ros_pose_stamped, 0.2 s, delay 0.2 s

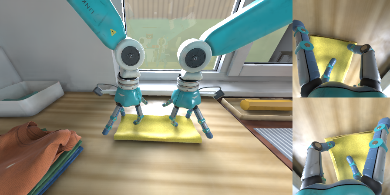R 448 -126 24, 4 -7 -100, -55 83 -8, 46, tips 0 -30 123, 95 0 110, 0 30 123, -93 0 112. L 453 60 28, 5 8 -100, 60 80 9, 45, tips 0 29 123, 95 0 110, 0 -29 123, -96 0 108. Base. Head 0 30. Camera 168 0 275, 87 0 -50, 0 -100 0
right_pose: {position: {x: 0.4479, y: -0.1263, z: 0.0238}, orientation: {x: -0.289, y: 0.956, z: -0.039, w: 0.011}}
right_gripper: {position: 0.0462}
right_thumb: {thumb_x: 0.0000, thumb_y: -0.0296, thumb_z: 0.1230}
right_index: {index_x: 0.0949, index_y: 0.0000, index_z: 0.1098}
right_middle: {middle_x: 0.0000, middle_y: 0.0300, middle_z: 0.1230}
right_ring: {ring_x: -0.0927, ring_y: 0.0000, ring_z: 0.1116}
left_pose: {position: {x: 0.4534, y: 0.0604, z: 0.0281}, orientation: {x: 0.316, y: 0.948, z: 0.044, w: 0.013}}
left_gripper: {position: 0.0446}
left_thumb: {thumb_x: 0.0000, thumb_y: 0.0290, thumb_z: 0.1230}
left_index: {index_x: 0.0950, index_y: 0.0000, index_z: 0.1097}
left_middle: {middle_x: 0.0000, middle_y: -0.0290, middle_z: 0.1231}
left_ring: {ring_x: -0.0962, ring_y: 0.0000, ring_z: 0.1085}
base: {forward: 0.0000, left: 0.0000, turn_left: 0.000}
head: {pan: 0.000, tilt: 0.524}

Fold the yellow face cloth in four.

right_pose: {position: {x: 0.4475, y: -0.1264, z: 0.0195}, orientation: {x: -0.289, y: 0.956, z: -0.039, w: 0.011}}
right_gripper: {position: 0.0459}
right_thumb: {thumb_x: 0.0000, thumb_y: -0.0294, thumb_z: 0.1231}
right_index: {index_x: 0.0965, index_y: 0.0000, index_z: 0.1083}
right_middle: {middle_x: 0.0000, middle_y: 0.0306, middle_z: 0.1231}
right_ring: {ring_x: -0.0959, ring_y: 0.0000, ring_z: 0.1083}
left_pose: {position: {x: 0.4539, y: 0.0603, z: 0.0237}, orientation: {x: 0.316, y: 0.948, z: 0.044, w: 0.013}}
left_gripper: {position: 0.0442}
left_thumb: {thumb_x: 0.0000, thumb_y: 0.0284, thumb_z: 0.1230}
left_index: {index_x: 0.0969, index_y: 0.0000, index_z: 0.1078}
left_middle: {middle_x: 0.0000, middle_y: -0.0291, middle_z: 0.1230}
left_ring: {ring_x: -0.0967, ring_y: 0.0000, ring_z: 0.1089}
base: {forward: 0.0002, left: 0.0000, turn_left: 0.000}
head: {pan: 0.000, tilt: 0.523}
